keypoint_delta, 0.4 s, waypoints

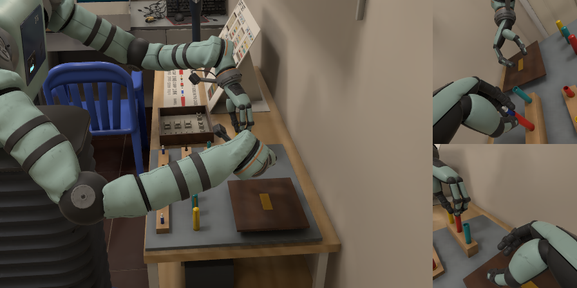R 73 574 925, -32 77 56, 87 0 50, 31, tips 13 18 105, 20 61 105, 5 61 106. L 57 559 1087, 5 99 -12, -58 13 81, 8, tips 13 -30 104, 20 -51 106, 5 -51 105. Base. Camera 661, 0 48 88, 100 0 0

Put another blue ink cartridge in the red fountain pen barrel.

R501500500494500496502501501t500500500i500502500m500499500 L496488500483504524517496476t500515500i499487499m500486500 B501501500
